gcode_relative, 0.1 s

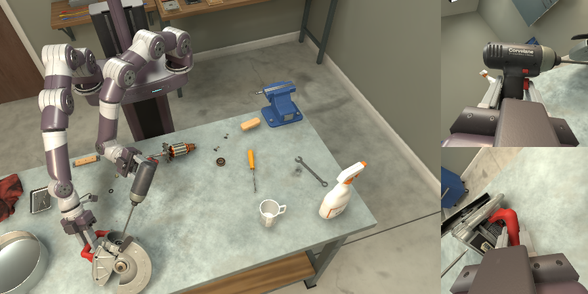R 674 -283 967, 59 11 -80, -32 -88 -35, 22. L 554 -39 1104, 83 56 3, 38 -52 -76, 51. Base. Camera 1210 42 2007, -60 16 -78, 30 95 -3

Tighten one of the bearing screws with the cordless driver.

T1 G91 G1 X0.0 Y0.0 Z0.0 A0.0 B0.0 C0.0 S0.1
T2 G91 G1 X0.5 Y-0.7 Z-0.6 A0.1 B0.0 C0.2 S42.1
